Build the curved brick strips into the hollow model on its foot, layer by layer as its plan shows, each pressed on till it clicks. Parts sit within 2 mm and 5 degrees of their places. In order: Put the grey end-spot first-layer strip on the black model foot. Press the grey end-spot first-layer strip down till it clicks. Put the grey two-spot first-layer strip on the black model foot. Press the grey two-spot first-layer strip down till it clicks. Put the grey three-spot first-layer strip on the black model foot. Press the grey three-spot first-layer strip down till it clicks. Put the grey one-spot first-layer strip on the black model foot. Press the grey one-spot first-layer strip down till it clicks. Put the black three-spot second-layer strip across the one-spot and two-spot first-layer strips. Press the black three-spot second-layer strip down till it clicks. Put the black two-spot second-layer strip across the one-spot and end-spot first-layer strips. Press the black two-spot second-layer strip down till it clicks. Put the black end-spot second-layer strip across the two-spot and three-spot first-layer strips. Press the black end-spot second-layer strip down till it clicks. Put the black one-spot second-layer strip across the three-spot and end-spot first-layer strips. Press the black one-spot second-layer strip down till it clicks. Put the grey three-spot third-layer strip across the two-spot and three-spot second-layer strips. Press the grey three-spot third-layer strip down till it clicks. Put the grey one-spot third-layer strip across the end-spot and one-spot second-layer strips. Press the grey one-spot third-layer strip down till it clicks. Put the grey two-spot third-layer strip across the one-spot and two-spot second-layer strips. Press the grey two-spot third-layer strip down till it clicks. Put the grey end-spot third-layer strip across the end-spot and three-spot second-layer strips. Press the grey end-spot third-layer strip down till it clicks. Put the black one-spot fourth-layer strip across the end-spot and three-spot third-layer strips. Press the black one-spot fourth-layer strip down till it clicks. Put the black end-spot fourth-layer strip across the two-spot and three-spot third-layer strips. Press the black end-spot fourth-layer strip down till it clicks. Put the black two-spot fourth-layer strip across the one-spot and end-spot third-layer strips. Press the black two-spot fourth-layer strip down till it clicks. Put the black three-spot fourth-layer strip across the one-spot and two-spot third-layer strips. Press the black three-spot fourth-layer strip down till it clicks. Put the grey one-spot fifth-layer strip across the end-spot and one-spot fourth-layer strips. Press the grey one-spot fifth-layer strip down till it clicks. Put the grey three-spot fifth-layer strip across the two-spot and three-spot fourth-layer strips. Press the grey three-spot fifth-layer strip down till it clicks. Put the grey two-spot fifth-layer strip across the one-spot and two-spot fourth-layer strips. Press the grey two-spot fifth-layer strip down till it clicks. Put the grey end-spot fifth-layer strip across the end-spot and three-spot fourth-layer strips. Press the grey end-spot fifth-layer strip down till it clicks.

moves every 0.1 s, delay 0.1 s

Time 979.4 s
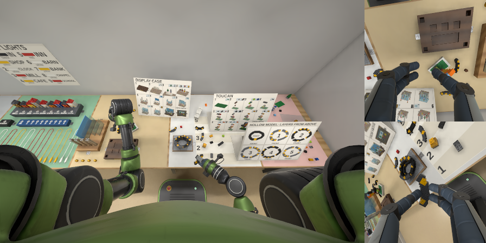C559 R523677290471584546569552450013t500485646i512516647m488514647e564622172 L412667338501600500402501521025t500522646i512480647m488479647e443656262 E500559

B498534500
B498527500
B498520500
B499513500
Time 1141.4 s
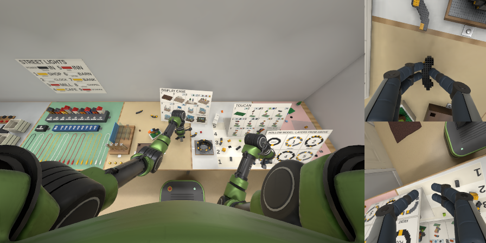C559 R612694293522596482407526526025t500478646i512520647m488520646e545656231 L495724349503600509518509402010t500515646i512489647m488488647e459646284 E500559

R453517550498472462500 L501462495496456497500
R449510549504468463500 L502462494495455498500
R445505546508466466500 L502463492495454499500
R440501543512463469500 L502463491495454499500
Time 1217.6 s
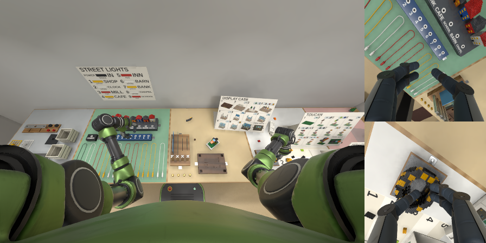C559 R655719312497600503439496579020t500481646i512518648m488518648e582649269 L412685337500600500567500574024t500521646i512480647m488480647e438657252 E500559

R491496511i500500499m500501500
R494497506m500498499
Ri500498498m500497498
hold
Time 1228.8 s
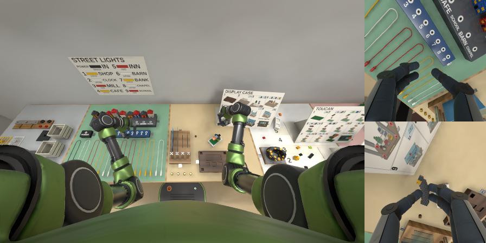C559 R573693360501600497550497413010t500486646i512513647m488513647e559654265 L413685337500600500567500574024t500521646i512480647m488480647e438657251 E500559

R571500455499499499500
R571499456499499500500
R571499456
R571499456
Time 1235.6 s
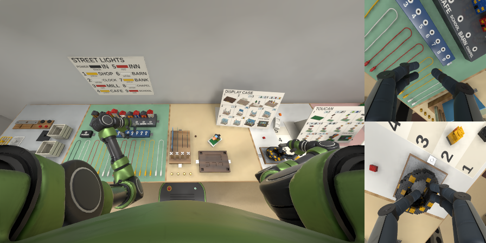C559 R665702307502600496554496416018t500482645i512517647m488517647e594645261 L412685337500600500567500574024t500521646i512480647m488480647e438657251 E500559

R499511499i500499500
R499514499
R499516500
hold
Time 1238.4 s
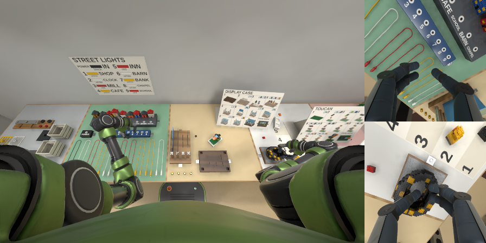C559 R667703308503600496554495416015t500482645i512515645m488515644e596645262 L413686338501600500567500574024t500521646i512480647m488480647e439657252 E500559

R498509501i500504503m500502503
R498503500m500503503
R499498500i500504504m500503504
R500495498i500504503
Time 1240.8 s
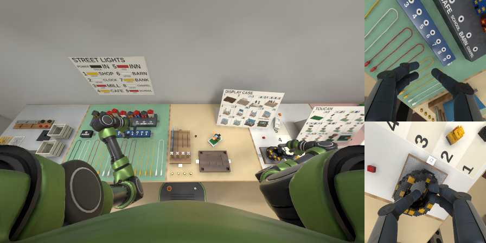C559 R666703308503600496554495416015t500482645i512515645m488515644e595645262 L413686338501600500567500574024t500521646i512480647m488480647e439657252 E500559

R498513500i500503503m500502503
R498506501i500504504m500503504
R498500500
R499496499i500504504m500504504
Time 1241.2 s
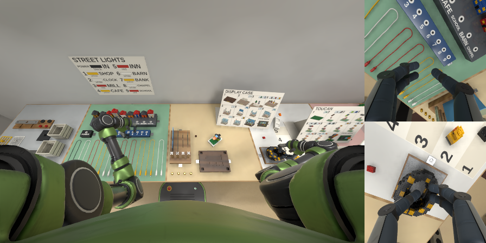C559 R666703308503600496554495416016t500482645i512515646m488516645e595645262 L413686338501600500567500574024t500521646i512480647m488480647e439657252 E500559

R501495495
R505495489i500503502
R506495487
Ri500500499m500499499
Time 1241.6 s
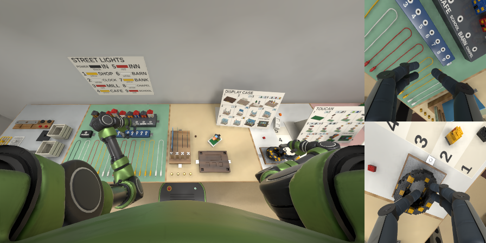C559 R666701305502600496554496416019t500482645i512518649m488519649e594645260 L412685337500600500567500574024t500521646i512480647m488480647e438657251 E500559

Ri500498498m500498498
hold
hold
hold
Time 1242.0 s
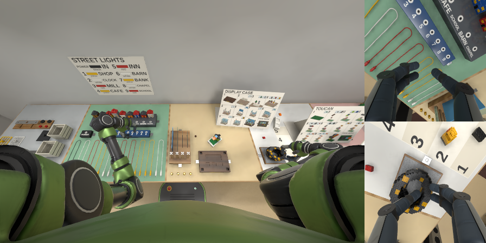C559 R667701304502600496554496416017t500482645i512517647m488517647e595645260 L412685337500600500567500574024t500521646i512480647m488480647e438657251 E500559

R499489499t500496500i500504500m500504500
R497478498t500488500i500513500m500513500
R491465493501500501500t500480500i500520500m500520500 L499500499
R482459485t500480500i500521500m500521500
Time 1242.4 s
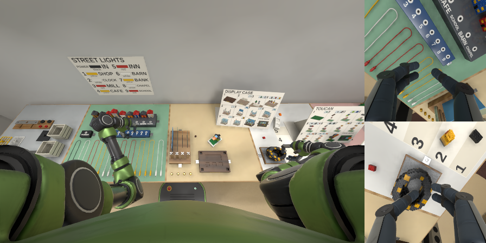C559 R666697304502600497554496416031t500475645i512523647m488523647e595645260 L412685337500600500567500574024t500521646i512480647m488480647e438657251 E500559

R473455477501501501500t500486500
R473463477
hold
R491491492
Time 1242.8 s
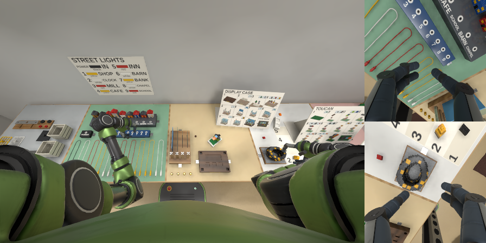C559 R659684298501600498554497416065t500459646i512540647m488540647e590648257 L412685337500600500567500574024t500521646i512480647m488480647e438657251 E500559

hold
hold
hold
R499499499
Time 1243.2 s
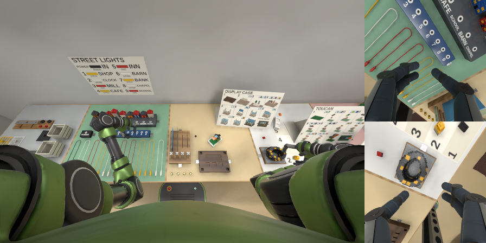C559 R658683297501600498553498416066t500458646i512541647m488541647e588649256 L412685337500600500567500574024t500521646i512480647m488480647e438657251 E500559

hold
hold
hold
hold
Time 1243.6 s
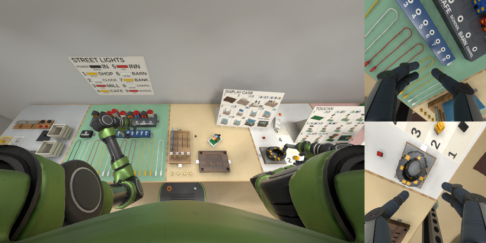C559 R658683297501600498553498416066t500458646i512541647m488541647e588649256 L412685337500600500567500574024t500521646i512480647m488480647e438657251 E500559

hold
hold
hold
hold
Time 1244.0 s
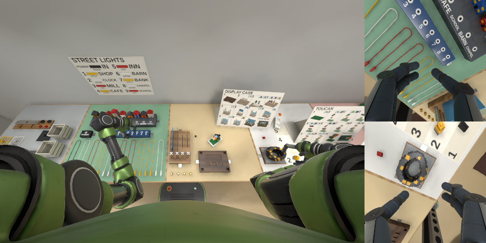C559 R658683297501600498553498416066t500458646i512541647m488541647e588649256 L412685337500600500567500574024t500521646i512480647m488480647e438657251 E500559

done
